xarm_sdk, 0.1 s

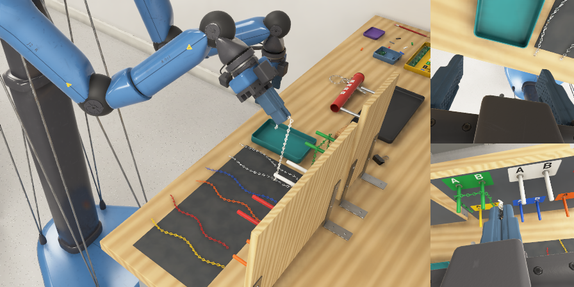R 651 35 1224, 77 -4 -64, -6 -100 0, 5. L 469 372 1018, 0 0 -100, 0 -100 0, 94. Camera 918 -671 1797, -39 64 -66, 84 54 3
right.set_servo_cartesian([650.7, 34.8, 1223.9, -179.6, -50.3, -3.8])
right.set_gripper_position(41)
left.set_servo_cartesian([468.5, 371.9, 1017.9, 180.0, 0.0, 0.0])
left.set_gripper_position(850)

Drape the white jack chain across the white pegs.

right.set_servo_cartesian([673.3, 29.8, 1225.2, -179.3, -54.7, -1.0])
right.set_gripper_position(0)
left.set_servo_cartesian([468.7, 371.9, 1017.8, 180.0, 0.0, 0.0])
